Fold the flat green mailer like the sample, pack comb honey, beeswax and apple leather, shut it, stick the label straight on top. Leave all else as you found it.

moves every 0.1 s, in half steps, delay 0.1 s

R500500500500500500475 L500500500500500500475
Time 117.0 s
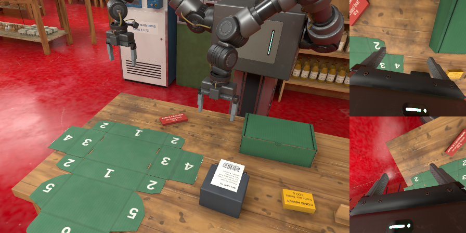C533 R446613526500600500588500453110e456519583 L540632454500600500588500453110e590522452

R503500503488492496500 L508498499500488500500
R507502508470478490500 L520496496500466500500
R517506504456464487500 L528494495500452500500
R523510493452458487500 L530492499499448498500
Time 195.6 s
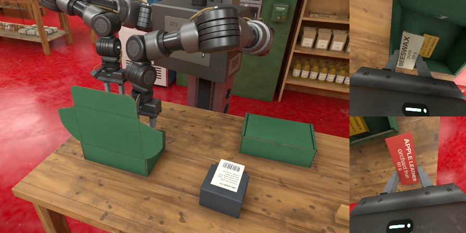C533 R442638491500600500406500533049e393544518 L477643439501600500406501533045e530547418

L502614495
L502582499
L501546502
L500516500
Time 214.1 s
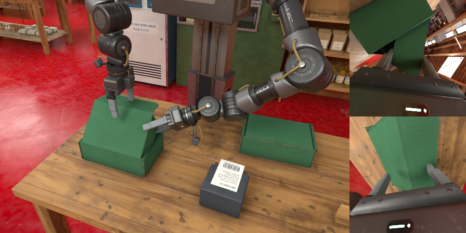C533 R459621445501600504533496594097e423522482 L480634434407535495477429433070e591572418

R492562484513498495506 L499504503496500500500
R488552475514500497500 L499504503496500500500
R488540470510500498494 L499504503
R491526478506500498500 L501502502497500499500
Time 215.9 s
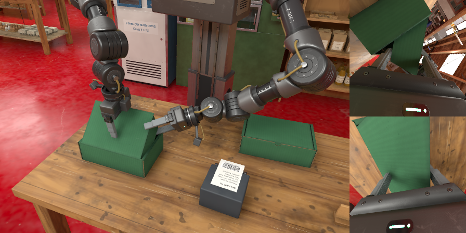C533 R457635439505599513533487594093e434534479 L483633433406534495477427436082e595571418

R496532512470502512500 L618472467492472469460e592438494
R499530513474502510500 L624482460491464461460
R499528513481500507505 L628490461491462456460
R499524513496500501500 L633500461490460457460
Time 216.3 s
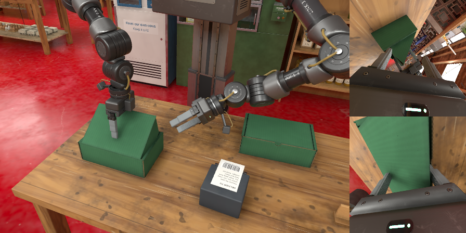C533 R457640441497600491534509594094e425536484 L506628428416549479474428436075e613561418

R499518513512500498500 L634508463490462457500e558476522
R497514510514500497500 L634524463490460457500e544488519
R498512507510500498500 L627536457490460457500
L604560449490462457500
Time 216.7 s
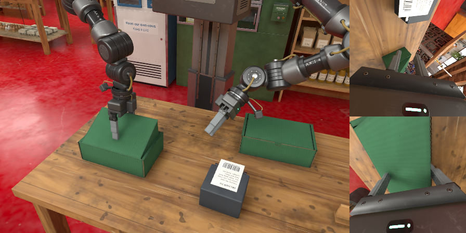C533 R458642442497599490534510593100e424538484 L533629421442568456471432433035e625555422

L578572442490464459500
L541554456494474472500
L514524480
hold
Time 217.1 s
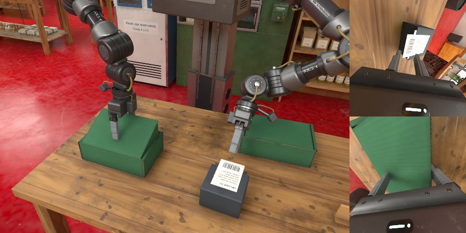C533 R458642442497600491534510593100e424538484 L549640412472576442469435430035e624560423

hold
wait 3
L497502499
hold
hold
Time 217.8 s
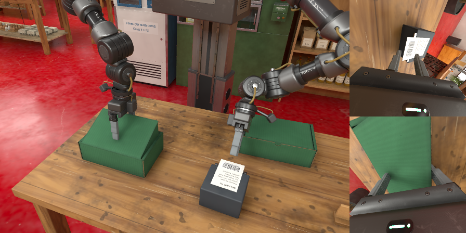C533 R458642442497600491534510593100e424538484 L549641411474576441470435430035e623560423

hold
R498486505507500497500 L493518481
R498462511509502496504 L487534466
R507444529509502496500 L485538463
R518444553508500499491 L487532473502500499500
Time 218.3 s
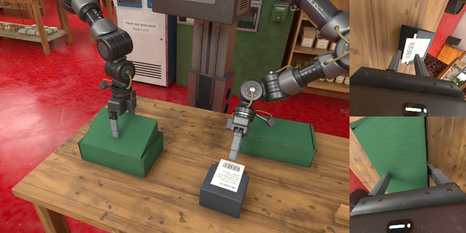C533 R458639444498600493535507594098e423536484 L548644407474576441469435430035e622560422

R526456572508500499500 L492518486
R526478573507500497473 L498502494
R518520553 L500486500
R508556527504500499490e506538504 L497474497
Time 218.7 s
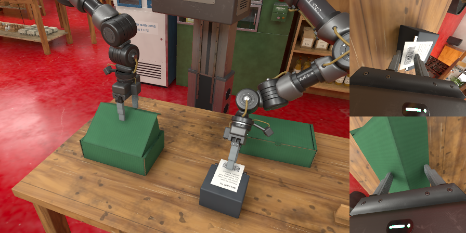C533 R462631455499600498535502594076e419532486 L546649404475577441469436430035e620561421

R502574510e517546500 L497472497
R501570502 L498478494500500500465
R501554502 L499488496
R498538501 L499494498
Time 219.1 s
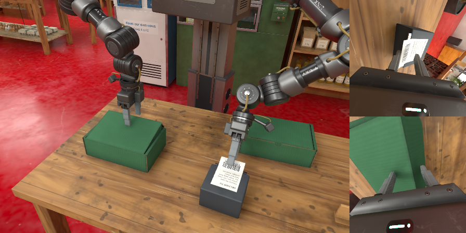C533 R464642459500600500535500594066e421540486 L546644403475577441469436430035e622558421

R498524501 L498496501
hold
R498522501
hold
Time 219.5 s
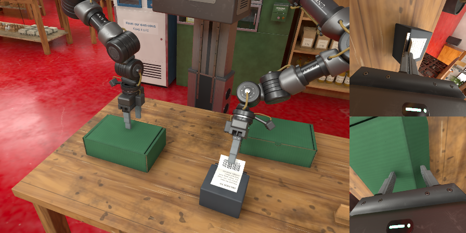C533 R464645459499600497535503594066e421542487 L546643404474577441469436430000e622557421

hold
hold
hold
R498492501
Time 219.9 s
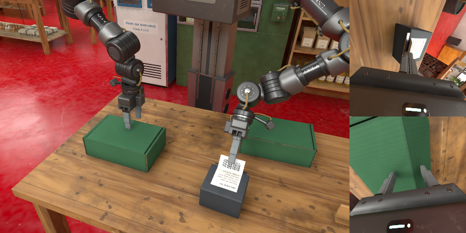C533 R464645459499600497535503593065e421542487 L546642404475577441469436430000e622557421

R498458501507500497519
R499418496511500496500
R499394498513500495540
R499384498513500495529e487414494
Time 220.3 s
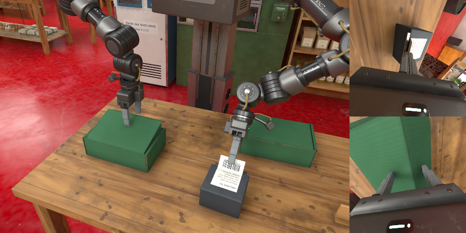C533 R464638459500600500535500594081e420537486 L546643403475577442469436429000e622557421

R497388497511500496500e493414492
R499414496
R499446496e499450498
R499474498
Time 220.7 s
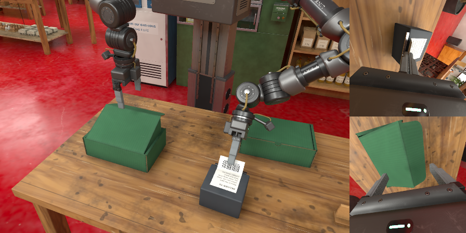C533 R463616458503600507535492593110e417521486 L546643403474577441469436430000e622557421

hold
hold
hold
hold
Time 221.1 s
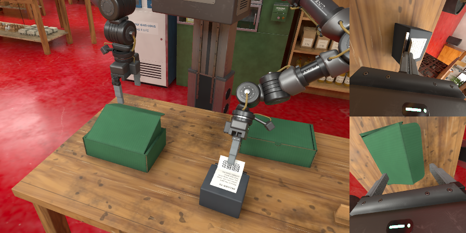C533 R463613458503600508535492593110e418517486 L546643403474577441469436430000e622557421

R503510518478496498488 L500500500500500500535
R507520536455492496500
R508524548444490494500 L500502500
R507522546444490494500 L501504502
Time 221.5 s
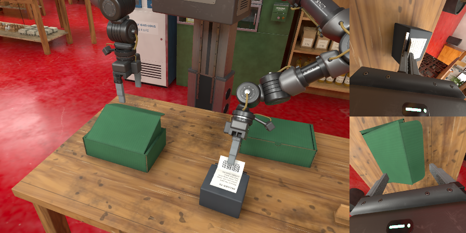C533 R464615461504600494533505594102e412520490 L546643403474577441469436430011e622557421

R506526543444490494500 L501512502
R506528536444490494500 L503518503e489508498
R500524528455492494500 L501520504
R496520519466496496500 L501514502
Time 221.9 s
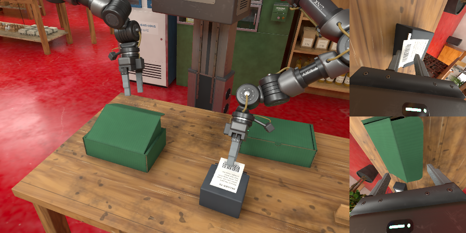C533 R466620470510590457527540588098e399535503 L546645403474577441469436430035e621558421

R494516511475496497500 L499512503
R500516511478496498500 L501512502
R497516508476496499500 L503512501
R489520504471496498500 L503508503
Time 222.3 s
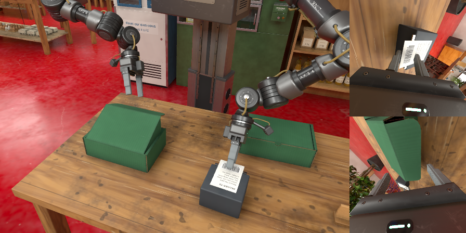C533 R465624473514579441525555579098e390556529 L546648403475577441469436430035e620560421

R477522501470496499500
R476524499467496498500 L500500504
R482524488470496499500 L502496506
R493528466 L507486512
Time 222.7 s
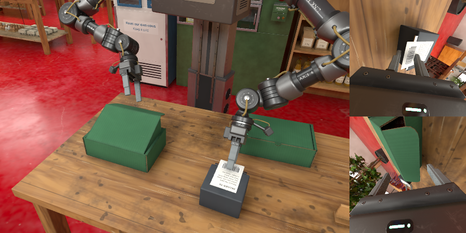C533 R463628475517567428524568569098e393574558 L546649404474577441469436430035e620560421

R504526449 L511474522
R508522450 L513464529
R504510462498500501500 L497456536502506506540
R500486478e497492475 L457446543506518521540
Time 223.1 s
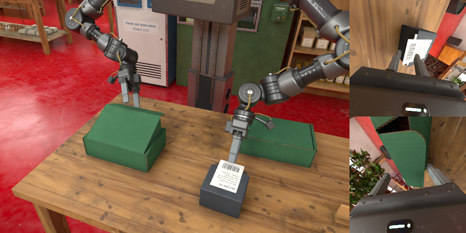C533 R463634467517561423523574564098e396579557 L548644408474577441469436429035e622559422

R498462488e486478480 L417442547511530534540
R496444489 L398444553514536542540
R494438485 L393452557517538543539e492484486
R493436481 L393460561517538543500e477498485
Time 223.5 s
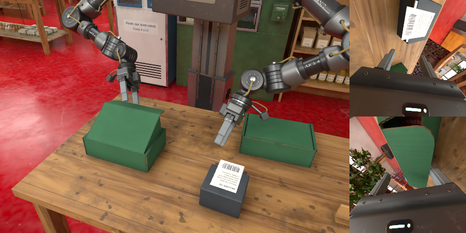C533 R462628463517561422523574563098e395576553 L535633417451573453470435431072e624555421

R491438478 L393468561515538544500e469510486
R491442476 L391478562515538544500e459522488
R491450476 L388490561517538543500e446534489
R491458476 L387502552517538545500e432544492
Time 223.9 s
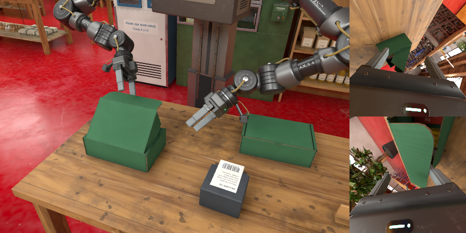C533 R461615459517561422523574563098e390567547 L514626429422558476472433431097e619557419

R492468480 L404512540515532537500e434544496
L444510522509520522500e457528500
R501494497 Le485510499
R503498501
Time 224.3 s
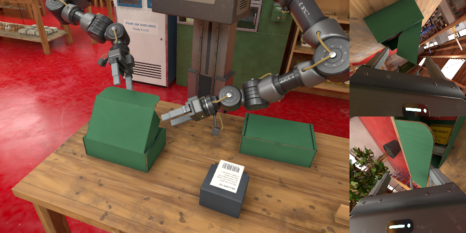C533 R459609455517561422523574563098e387560541 L495627437408538499473433431097e607565418

hold
hold
hold
hold
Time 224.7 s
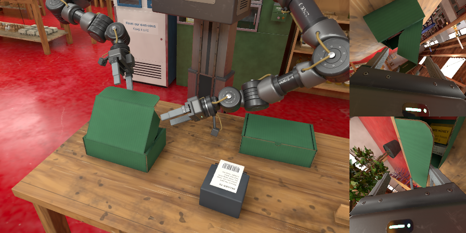C533 R460608455517561422523574563098e387560541 L496627438407537500473433431097e607565418

R500502500
L501500502
hold
hold
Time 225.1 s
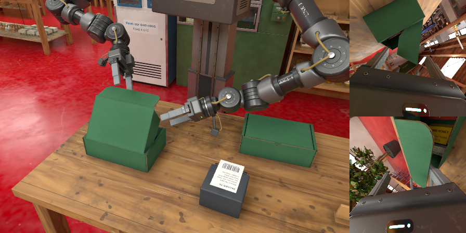C533 R459609455517561422523574563098e387560541 L495627438407538500473433431097e607565418

hold
L473504498506500498500
L447508497511500496500
L438512496
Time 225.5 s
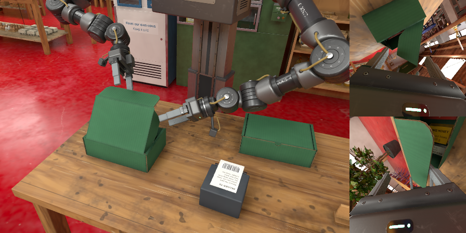C533 R460609455517561422523574563098e387560541 L492628438408538501473435429097e606565417

L448516499504498499492
L458518501
L467516502500500500500
L481508501
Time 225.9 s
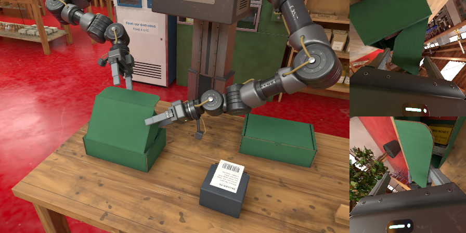C533 R459609455517561422523574563098e387560541 L482631437408539501473437427089e596569417

hold
L499500498
L502500499500500500475
L500500500
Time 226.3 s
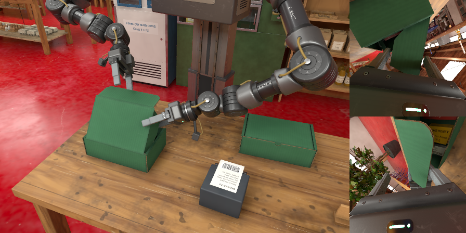C533 R459609455517561422523574563098e387560541 L480632437408539501472437427082e593570417

hold
hold
hold
L498500501500500500493
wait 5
L501500502
hold
hold
hold
R497490525
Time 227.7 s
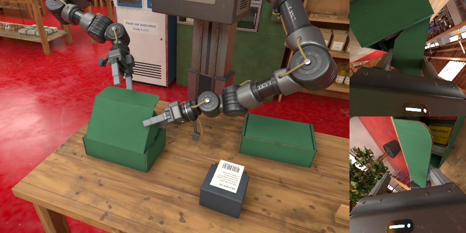C533 R459609455517561422523574563098e387560541 L480632438408539501473437427070e593570417

R493480548 L500498500
R491472555
R495472543502500499500
R504480516513500499500 L498500501
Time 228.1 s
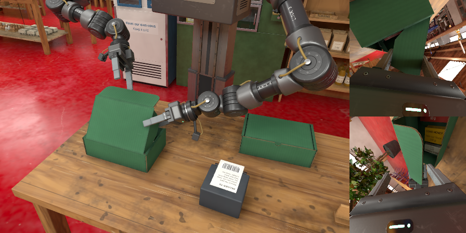C533 R458606462517561422523574563098e385559547 L480632438408539501472437427070e593570417

R510490494522502500500
R508494477529506504500 L501502497
R506498476532506505500e544334326 L503502497498500501500
R502496478533508507500e561350348
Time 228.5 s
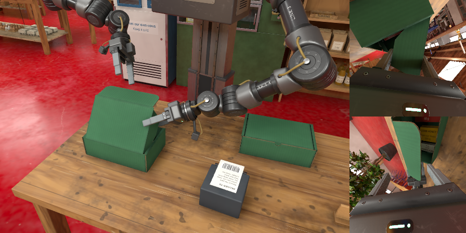C533 R460603464517569430524566571098e384541529 L480632438408539501472437427070e593570417

R504502481539508506500e574374375 L503502501496500501500
R504516471559512509500e600384377 L501504504496500501500
R502532456580514512500e617408381 L500504506494500502500e496504501
R498548451586516512500e622462395 L501504504494500502500
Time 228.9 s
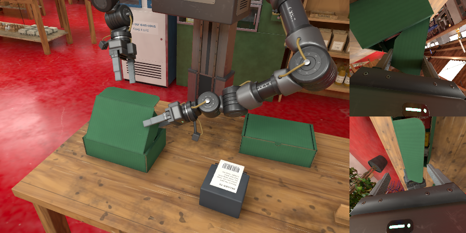C533 R461604459510587451526545585098e398515502 L480632438408538500473436428070e593571417

R499558458581516509500e620502410 L502504499494502502500
R498564477556512506500e594528433 L500504500494502502500
R502562493525506503500e553540464 L500504504496500501500
R499560503e518542486 L500504504494500502500
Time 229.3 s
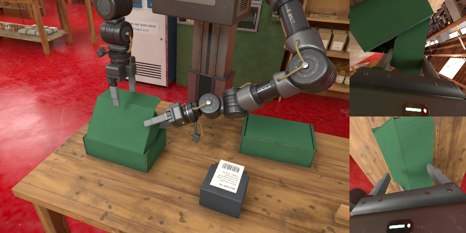C533 R460615450502600502535498594098e420512484 L481633438407537499474432431070e593572418

R498564505500500500500e510548494 L498508507490500502500
R495556493505500496500 L500506506494500500500
R495556483510500494506 L501504504494500500500
R492548475513500495500 L501504502
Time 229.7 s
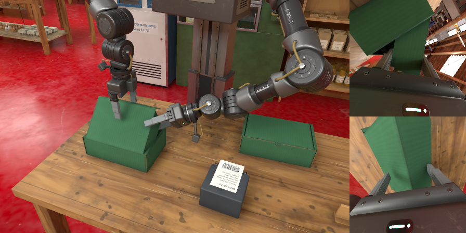C533 R460626450502600506535494593098e424521482 L481634439406535497476429434070e592574420

R491536471509500496500 L501504502496502500500
R491524478507500497497 L501504502496502500500
R494514490506500498500
R499506496504500499500
